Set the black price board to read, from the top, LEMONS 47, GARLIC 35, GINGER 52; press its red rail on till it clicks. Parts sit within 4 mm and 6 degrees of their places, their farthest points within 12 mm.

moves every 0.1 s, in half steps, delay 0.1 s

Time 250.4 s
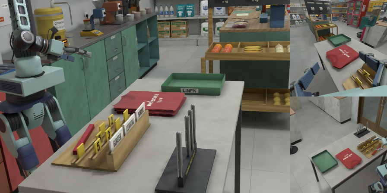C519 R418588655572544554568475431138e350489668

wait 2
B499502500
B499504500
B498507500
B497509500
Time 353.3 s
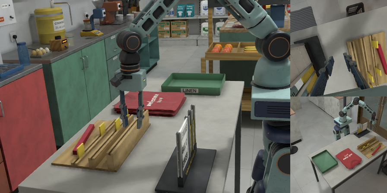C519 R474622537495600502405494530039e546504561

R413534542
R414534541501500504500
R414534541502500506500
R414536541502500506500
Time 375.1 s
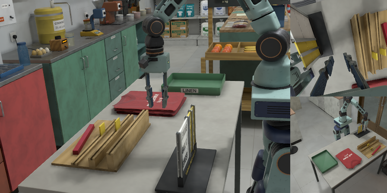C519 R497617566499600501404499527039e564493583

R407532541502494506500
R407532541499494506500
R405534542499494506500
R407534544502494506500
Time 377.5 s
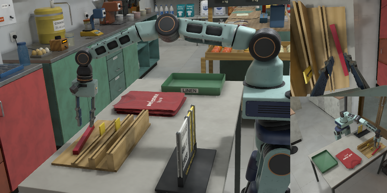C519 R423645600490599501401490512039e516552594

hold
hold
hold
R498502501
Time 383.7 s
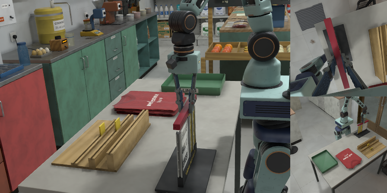C519 R525608528500600501405500532021e579481566

R501520497498498501500
R500518500499496503500
R498516501
R500514500e486504507
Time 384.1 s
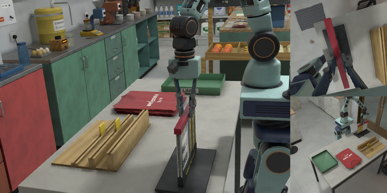C519 R525612528499600501405499531022e576482566

hold
R500508500498498501500
hold
hold
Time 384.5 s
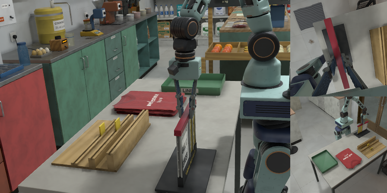C519 R525613528498600501405498531021e575482567

R500514500
R500522500
R500528500
R500534500
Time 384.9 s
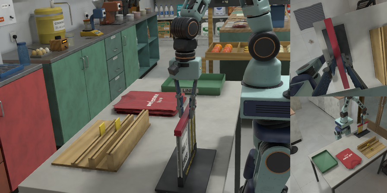C519 R525613528498600501405498530022e575482567

hold
R500532500
hold
hold
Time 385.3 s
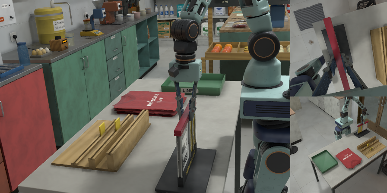C519 R525614528498600500405498530021e574482567

R500514500
R500508500
R500502500
R500498500
R500498500
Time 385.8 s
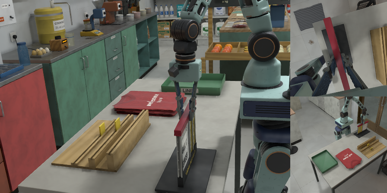C519 R525614528498600500405498530021e575482567

hold
hold
R500500500
R500504500500500500515
hold
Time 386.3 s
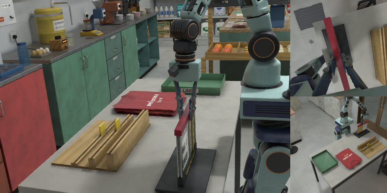C519 R525614528498600500405498530021e574482567

hold
hold
R500498500
R500484500
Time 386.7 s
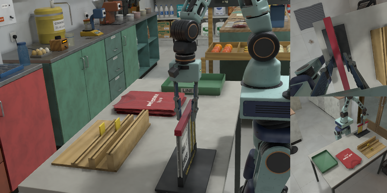C519 R525615528498600501405498530036e574482567

R500470500
R500468500
R500472500
R500484500
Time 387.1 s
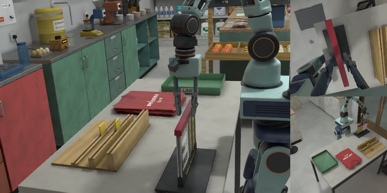C519 R525609528498600500405498530036e580481566

hold
hold
R500502500500500500464
hold
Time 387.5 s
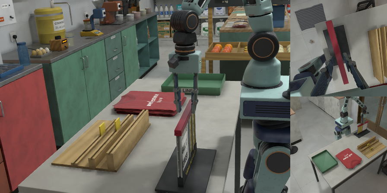C519 R525607528498600500405498530036e581481566

hold
hold
hold
hold
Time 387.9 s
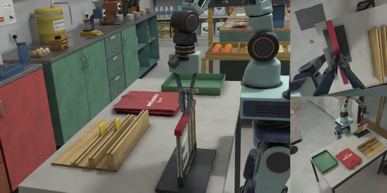C519 R525608528498600500405498530000e581481566

hold
R500506500
R500514500
R500516500
